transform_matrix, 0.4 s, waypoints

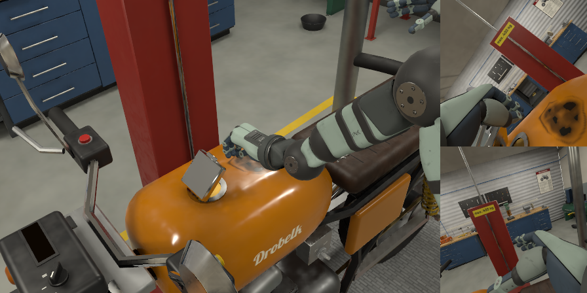R 502 -190 1336, 55 76 -35, 82 -56 6, 81, tips 13 -10 103, 18 89 104, 3 90 105, -11 90 102. L 625 147 1122, 55 2 -83, -83 -2 -55, 0, tips 12 -34 105, 18 -42 105, 3 -41 105, -10 -42 102. Camera 105 602 1719, 60 -47 -64, -66 -75 -6
right matrix: 0.155 0.823 0.546 0.502 0.323 -0.565 0.760 -0.190 0.934 0.058 -0.353 1.336; gripper: 0.081; thumb: 0.013 -0.010 0.103; index: 0.018 0.089 0.104; middle: 0.003 0.090 0.105; ring: -0.011 0.090 0.102
left matrix: 0.028 -0.834 0.552 0.625 -1.000 -0.022 0.018 0.147 -0.002 -0.552 -0.834 1.122; gripper: 0.000; thumb: 0.012 -0.034 0.105; index: 0.018 -0.042 0.105; middle: 0.003 -0.041 0.105; ring: -0.010 -0.042 0.102

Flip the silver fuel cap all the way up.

right matrix: 0.154 0.823 0.546 0.502 0.324 -0.565 0.759 -0.190 0.933 0.060 -0.354 1.336
left matrix: 0.029 -0.834 0.551 0.630 -1.000 -0.023 0.018 0.186 -0.002 -0.552 -0.834 1.126; thumb: 0.013 -0.037 0.104; index: 0.018 -0.040 0.105; middle: 0.004 -0.041 0.104; ring: -0.010 -0.043 0.102
